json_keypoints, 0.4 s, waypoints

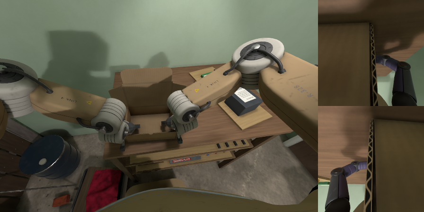R 413 -126 5, 53 -2 -85, 4 100 0, 4, tips 0 -12 130, 0 9 130. L 417 93 7, 55 -3 -83, 6 100 0, 5, tips 0 11 129, 0 -11 129. Base. Head -9 50. Camera 96 -10 538, 63 -9 -77, -15 -99 0
{"right": {"points": [349.3, -123.8, 107.1, 412.1, -138.4, 5.2, 413.1, -114.0, 5.2], "thumb": [0.0, -12.3, 129.6], "index": [0.0, 8.8, 129.8]}, "left": {"points": [350.9, 96.8, 107.6, 417.6, 105.1, 7.4, 416.2, 80.5, 7.5], "thumb": [0.0, 10.5, 129.0], "index": [0.0, -10.7, 128.8]}, "base": [0.0, 0.0, 0.000], "head": [-0.149, 0.881]}

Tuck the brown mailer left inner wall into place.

{"right": {"points": [403.5, -165.3, 105.4, 468.5, -174.4, 4.4, 468.3, -154.4, 4.5], "thumb": [0.0, -6.5, 126.5], "index": [0.0, 0.5, 124.8]}, "left": {"points": [396.3, 54.8, 106.2, 463.5, 63.8, 6.6, 463.3, 43.8, 6.7], "thumb": [0.0, 4.2, 125.8], "index": [0.0, -4.1, 125.3]}, "head": [-0.146, 0.880]}
